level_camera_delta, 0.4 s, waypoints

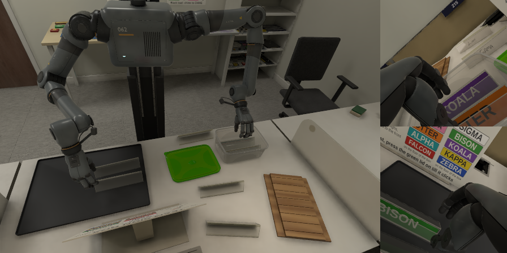R -338 728 467, 12 96 24, 28 20 -94, 43, tips 17 17 124, 26 77 125, 6 76 125, -13 40 66. L 307 706 724, 9 94 -33, -21 34 91, 55, tips 17 13 122, 25 -57 122, 6 -61 123, -14 -62 121. Base. Camera 814, 5 68 73, 100 -7 0

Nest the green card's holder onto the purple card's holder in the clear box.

R500500500500500500501t500500500i500500500m500500500r500500500 L505460495538496512502t500500500i500496503m500499501r500500500 B500500500
